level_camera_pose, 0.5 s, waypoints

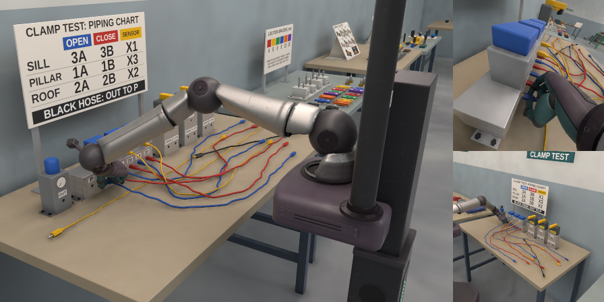R -370 644 1330, -29 90 33, 50 -15 85, 1, tips 15 36 105, 18 59 108, 6 45 63, -10 43 56, -22 42 50. Base. Camera 671, 1 37 93, 100 -2 0
R407661582471590533550485585001t500500500i500500500m500500500r500500500l500500500 B500500500

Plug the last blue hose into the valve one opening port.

R405661583472589536549481585000t506519488i505479485r500499500
